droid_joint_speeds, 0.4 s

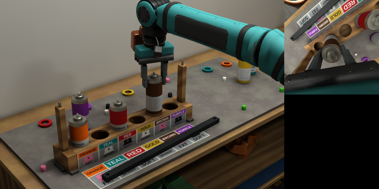R joints 13 3 84 0 93 25, 670 -140 179, 0 0 -100, 61 79 0, 50. Base. Camera 29 897 738, 49 -75 -44, -84 -55 -1

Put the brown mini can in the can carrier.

[0.00, -0.01, 0.19, 0.00, -0.17, 0.00, 0.63, 0.000, 0.000, 0.000]
